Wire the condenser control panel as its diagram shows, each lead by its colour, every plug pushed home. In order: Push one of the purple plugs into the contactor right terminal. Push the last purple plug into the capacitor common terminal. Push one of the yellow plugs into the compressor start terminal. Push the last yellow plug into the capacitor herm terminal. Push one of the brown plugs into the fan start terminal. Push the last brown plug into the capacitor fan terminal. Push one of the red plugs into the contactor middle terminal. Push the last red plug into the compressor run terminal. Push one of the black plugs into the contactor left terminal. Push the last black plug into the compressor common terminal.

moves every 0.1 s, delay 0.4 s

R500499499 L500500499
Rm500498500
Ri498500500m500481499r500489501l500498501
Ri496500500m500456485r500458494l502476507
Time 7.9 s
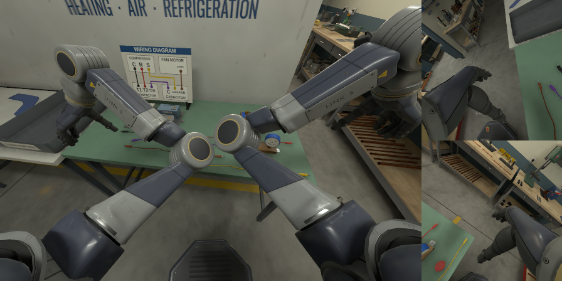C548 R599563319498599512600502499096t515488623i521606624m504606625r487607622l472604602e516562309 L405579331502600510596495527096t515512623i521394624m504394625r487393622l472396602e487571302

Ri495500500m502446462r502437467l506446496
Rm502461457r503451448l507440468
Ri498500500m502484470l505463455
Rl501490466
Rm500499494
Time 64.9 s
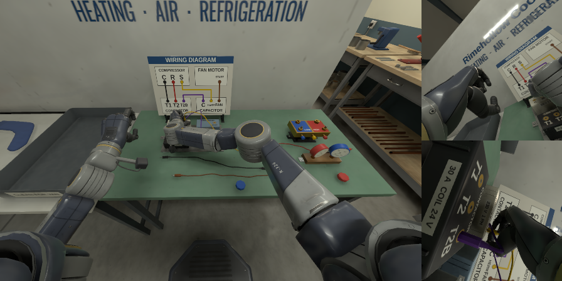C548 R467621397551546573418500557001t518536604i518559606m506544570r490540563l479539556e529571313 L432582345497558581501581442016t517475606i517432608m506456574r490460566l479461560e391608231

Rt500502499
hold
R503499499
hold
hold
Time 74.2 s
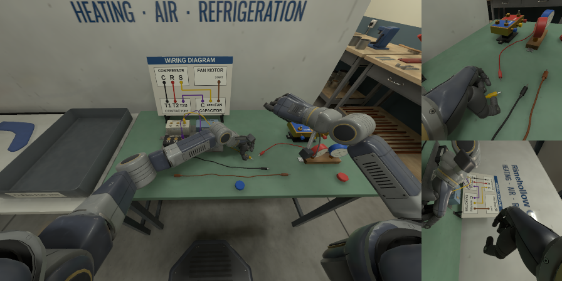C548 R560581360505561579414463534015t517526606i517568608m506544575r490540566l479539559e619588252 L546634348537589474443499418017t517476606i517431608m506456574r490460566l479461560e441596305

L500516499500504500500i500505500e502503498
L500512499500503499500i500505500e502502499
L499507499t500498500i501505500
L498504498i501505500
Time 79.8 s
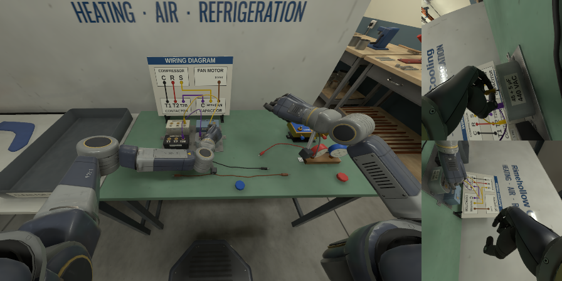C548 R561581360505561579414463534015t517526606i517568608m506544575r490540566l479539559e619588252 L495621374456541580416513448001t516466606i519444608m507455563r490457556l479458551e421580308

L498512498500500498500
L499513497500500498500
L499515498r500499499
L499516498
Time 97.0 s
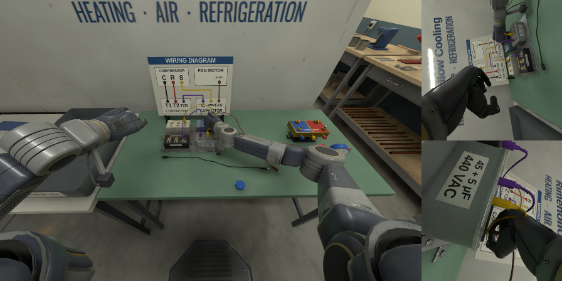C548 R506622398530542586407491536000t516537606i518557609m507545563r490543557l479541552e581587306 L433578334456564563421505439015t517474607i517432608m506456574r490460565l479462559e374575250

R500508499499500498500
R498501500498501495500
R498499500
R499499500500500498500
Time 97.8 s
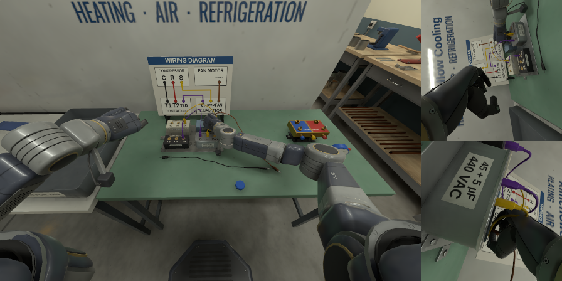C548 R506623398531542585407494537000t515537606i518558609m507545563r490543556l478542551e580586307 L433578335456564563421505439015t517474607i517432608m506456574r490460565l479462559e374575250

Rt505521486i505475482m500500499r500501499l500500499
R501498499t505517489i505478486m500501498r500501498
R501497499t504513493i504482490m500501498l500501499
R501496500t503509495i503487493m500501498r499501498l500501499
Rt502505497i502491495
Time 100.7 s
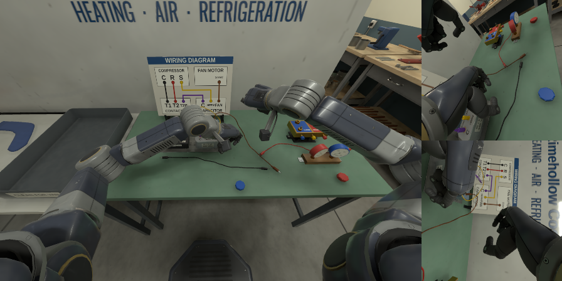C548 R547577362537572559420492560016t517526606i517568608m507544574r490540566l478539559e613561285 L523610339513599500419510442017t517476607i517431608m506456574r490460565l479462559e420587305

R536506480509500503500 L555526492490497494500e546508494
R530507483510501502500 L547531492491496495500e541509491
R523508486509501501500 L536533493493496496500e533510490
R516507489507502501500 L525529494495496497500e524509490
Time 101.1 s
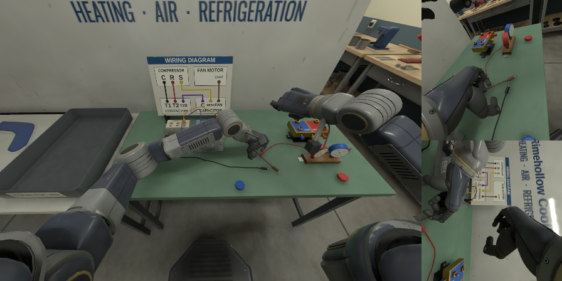C548 R568576351528571564419481556016t517526606i517568608m507544574r490540566l478539559e623572257 L552618336522595479422505438017t517476607i517431608m506456574r490460565l479462559e443588309

R508503494504501500500 L512516497
L502504500500499499500
hold
R499499499500501500500
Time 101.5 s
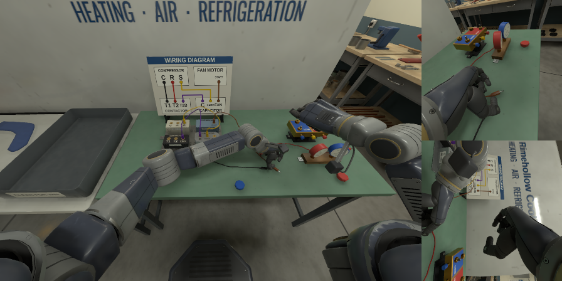C548 R581579345526562574421470553016t517526606i517568608m507544574r490540566l478539559e619588235 L572632332529590467425500434017t517476607i517431608m506456574r490460565l479462559e462592306

hold
L499499499
hold
hold
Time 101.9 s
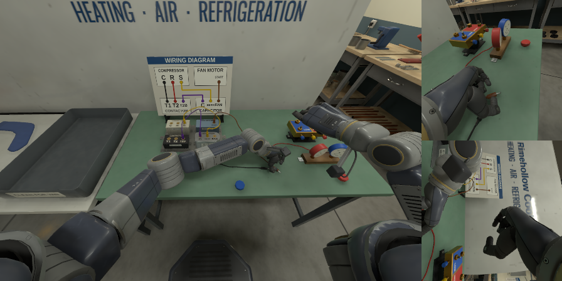C548 R582579344527561575421469553016t517526606i517568608m507544574r490540566l478539559e617591231 L574634331530589466426500433017t517476607i517431608m506456574r490460565l479462559e465593304

R497499499 L499499499
R496499499
hold
hold
hold
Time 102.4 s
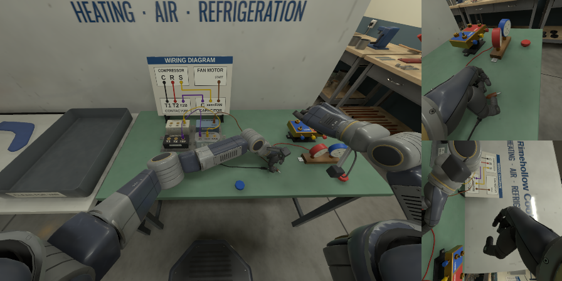C548 R582579344527561575422469554016t517526606i517568608m507544574r490540566l478539559e617592231 L574634331530589467426500433017t517476607i517431608m506456574r490460565l479462559e465593304

L498507499500502500500t501495500i501505500
L497515499500504499500
L497515499500503499500i500505500
L498512498500502500500t500498500i500505500
L499507498500502500500i500505500
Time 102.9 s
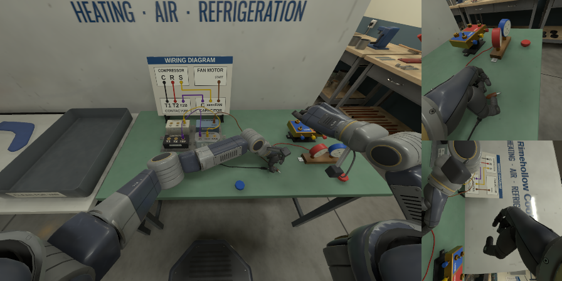C548 R582579344527561575422469554016t517526606i517568608m507544574r490540566l478539559e617592232 L574634331530589467426500433017t517476607i517431608m506456574r490460565l479462559e465593304

L499504499t500498500i501506500
Lt500497500i501506500
Lt500496500i501506500
Lt499496500i500506500
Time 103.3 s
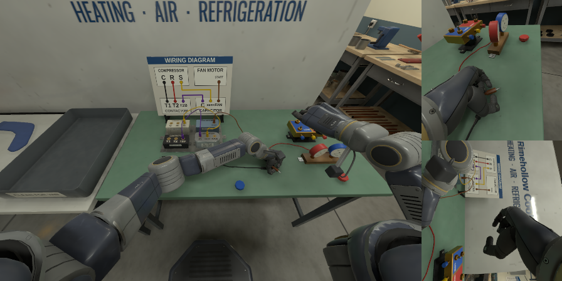C548 R582579344527561575422469554016t517526606i517568608m507544574r490540566l478539559e617592232 L574640331529589465423500436010t518471607i518436608m506456574r490460565l479462559e465596303

Lt500500499i500501499
Lt500497498i501504497m500500499r500500499l500499499
Lt500494496i501506495m500500497r500500497l501499498
Lt500493497i501507496l501500497
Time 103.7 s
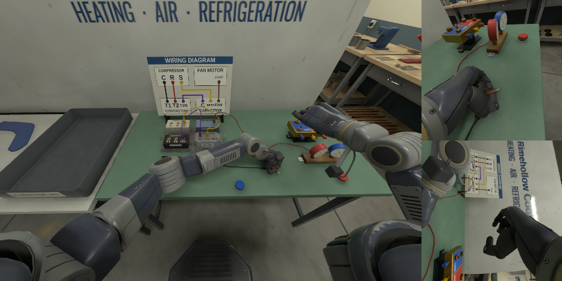C548 R582579344527561575422469554016t517526606i517568608m507544574r490540566l478539559e617592232 L574641331529589465422500437003t518468607i519444608m506456574r490460565l479462559e466596303

L499499498t500493497i501508496m500500497r500500497l501500497
L499496498m500500497r500500497
L499489499501500501500t500496498i501506498m500500497r500500497l500500498
L498477500502500502500t500498499i501504499m500500497r500500497l500500498
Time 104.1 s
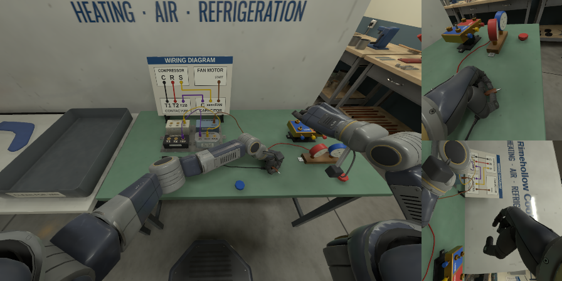C548 R582579344527561575422469554016t517526606i517568608m507544574r490540566l478539559e617592232 L574642331529589465422500437002t518467606i519445608m506456573r490460565l479461558e466596303

L495468501505500503500i501504498m500500497l500499498
L486467506510502505500i501505497m500500497r499499499e488481512
L477469510515503507500t500497498i501506497m500499498l500499499e484479514
L470472514518504509500t500496497i501506496m500499498r500499499l500499499e481480513
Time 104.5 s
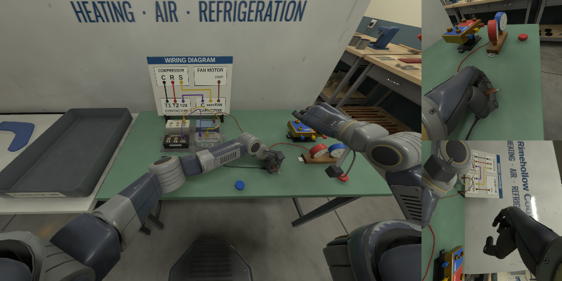C548 R582579344527561575422469554016t517526606i517568608m507544574r490540566l478539559e617592232 L573640331528589465422500437001t518466606i519444608m506456569r491460560l479461555e465595303

L466474515521504511500t500495497i501507496r500499498
L464475516524504512500i501508496m500500498l500499499
L463477516525503513500t501494497i502508496r500499499l500499499
L461481517525502514500i502509495r500499499
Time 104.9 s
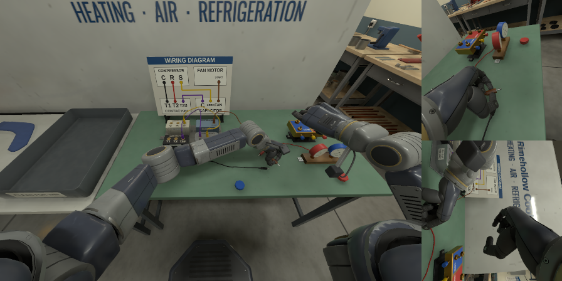C548 R582579344527561575422469554016t517526606i517568608m507544574r490540566l478539559e617592232 L568626334521595479421504439001t518466607i519444609m506456565r490460559l479460553e460588308

L460485518525502514500r500499499e476482505
L458489519525502514500r499499499e476482504
L456492520525501515500t500493496
L455494520524499515500
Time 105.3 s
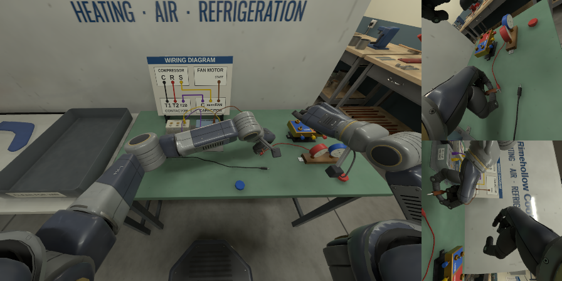C548 R582579344527561575422469554016t517526606i517568608m507544574r490540566l478539559e617592232 L552616343503599513416510446001t518466606i519445608m506455563r490458557l478458552e451580313

L456495520522498514500
L457497521520498513500e477493497
L460500521519497513500e481494497
L466506520516497512500t501496497i501506496e487499497
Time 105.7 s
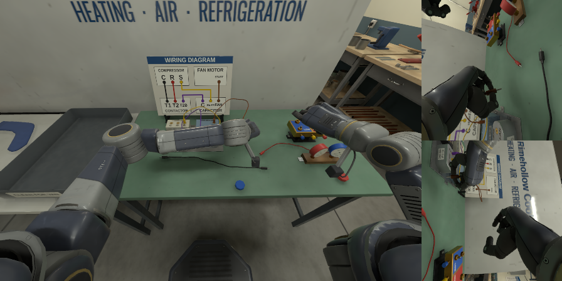C548 R582579344527561575422469554016t517526606i517568608m507544574r490540566l478539559e617591232 L532610354483585550413511452001t518466606i519445608m506455563r490457556l478458551e439573314

L474512518513497510500t500498499i500504498e494503498
L482518516510497508500m500500501r500500501
L490519512506498506500t500497499i500506498m500500502l501501501
L495513507t500497498r500500501
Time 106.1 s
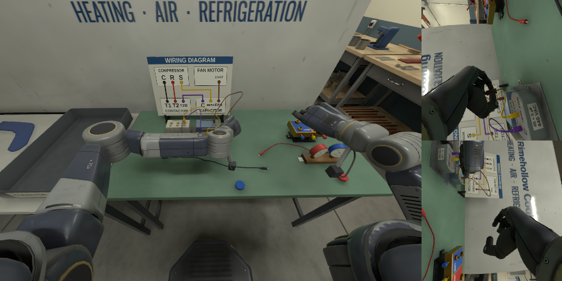C548 R582579344527561575422469554016t517526606i517568608m507544574r490540566l478539559e617592232 L513608365466559573413509452001t518466606i519445608m506455563r489457556l478458551e429570313

L497506503
hold
L499500499
hold
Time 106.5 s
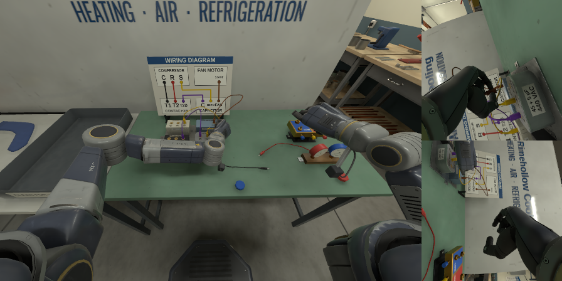C548 R582579344527561575422469554016t517526606i517568608m507544574r490540566l478539559e617592232 L504614372456543579414505450001t518466607i519444609m506455564r490458557l478458552e428573312

hold
hold
hold
L500502500502499498500
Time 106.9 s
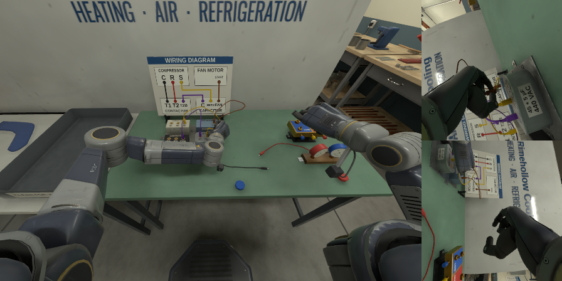C548 R582579344527561575422469554016t517526606i517568608m507544574r490540566l478539559e617592232 L504616373456542579414505450001t518466607i518444609m506455564r490458557l479459552e428574312

L501505500503498496500
L500506499502499497500
L499505499502499498500
L499504500
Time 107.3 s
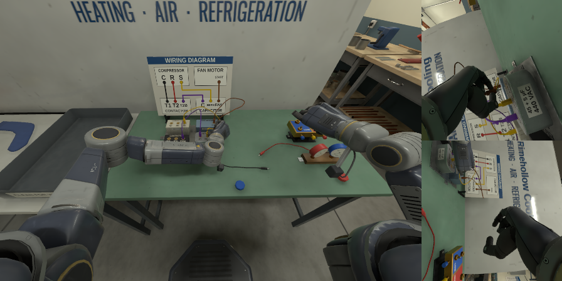C548 R582579344527561575422469554016t517526606i517568608m507544574r490540566l478539559e617592232 L504616373456542579414505450001t518466607i518444609m506455564r490458557l479459552e428574312

L500504499
L499505499
L499505499
Lt500496498r500500501
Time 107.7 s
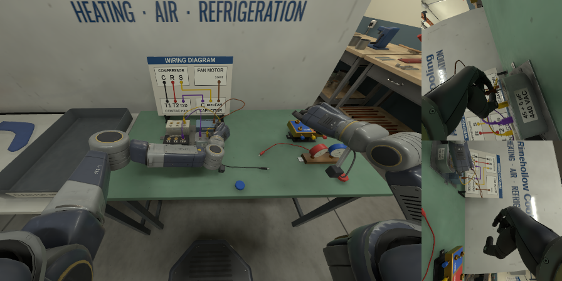C548 R582579344527561575422469554016t517526606i517568608m507544574r490540566l478539559e617592232 L504619374456542580415510448001t518466607i518444609m506455564r490458557l479459552e429578311

Lt501496498
Lt501495497i501507496r500500499
Lt501494497i501508496m500500499l500499499
Lt502493497i502509495
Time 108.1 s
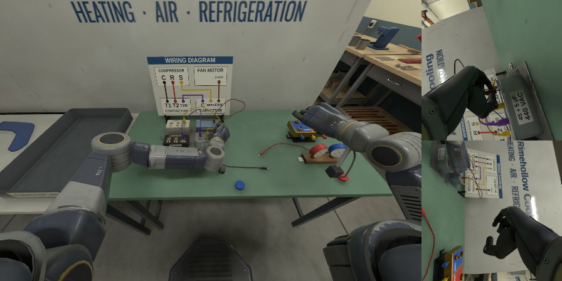C548 R582579344527561575422469554016t517526606i517568608m507544574r490540566l478539559e617592232 L504621374456541580415511448001t517466607i518444609m506455564r490458557l479459552e429579311

Lt502492496r500499499
Lt502489495i503512493
L498502499t503480488i504520486m500500501r500500501l500501501
L498503498501500499500t505471479i507527477
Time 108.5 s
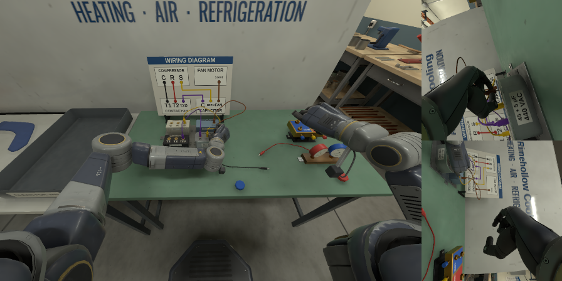C548 R582579344527561575422469554016t517526606i517568608m507544574r490540566l478539559e617592232 L504621374456541580415511448001t517466607i518445609m506455564r490458557l479459552e429579311

L498506498501500498500t505470478i507527476m501500500r500500499
L498508498501500498500t505470477m500500499l500499499
L498510498501500498500i507528475
L498512498e501504499
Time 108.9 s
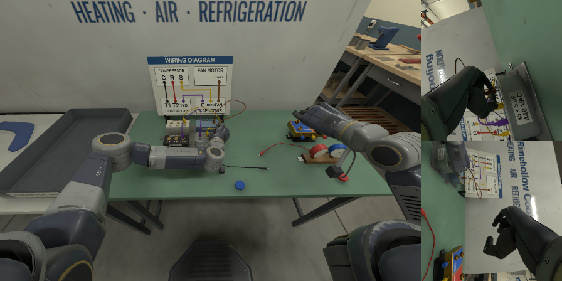C548 R582579344527561575422469554016t517526606i517568608m507544574r490540566l478539559e617592232 L504621374456541580415511448001t517466607i519445609m506455564r490457557l478458551e429579311

L499513498500500499500
L499514498
L499514498499501499500
L499511498
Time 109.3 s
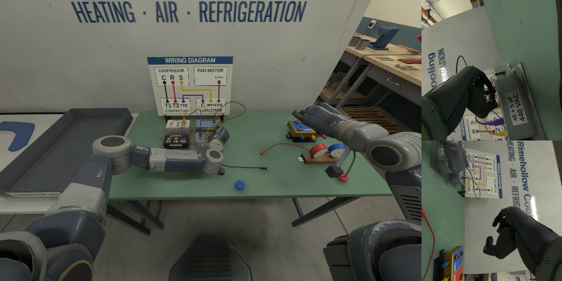C548 R582579344527561575422469554016t517526606i517568608m507544574r490540566l478539559e618592232 L504623374457541581416514448000t516464606i518444609m506455563r490457556l478458551e429582310

L500505499497500502500
L501499500496500504500
L501498500
hold
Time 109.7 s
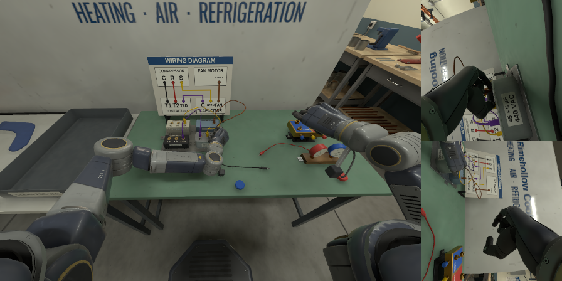C547 R582579345527560575422469554016t517526606i517568608m507544574r490540566l478539559e618592233 L504625374458540581416516449000t512463605i518443609m506456563r490457556l478458551e429583311

L500499500500500501500
hold
hold
Lt507474480i507529476m500499499
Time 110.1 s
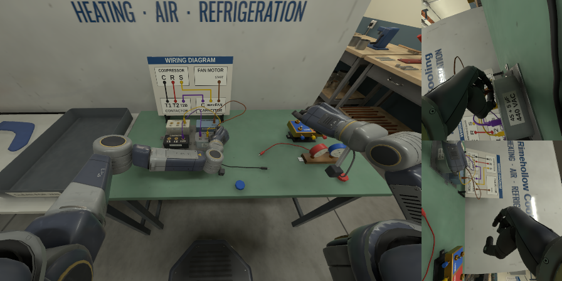C548 R582579345527561575422469554016t517526606i517568608m507544574r490540566l478539559e618592232 L504624374457542580415512448000t514463606i519443609m506456563r490457556l478458551e429581311

Lt506477484i506526480r500499499l500500499
Lt505481488i505523485m500499498r500499498
Lt505485491i504519488m500499498l500499498
L499497500t504489494i503515492r500499498
L498496499t503493496i502510495r500499499
Lt502496498i501506497m500501501r500500501l501500501
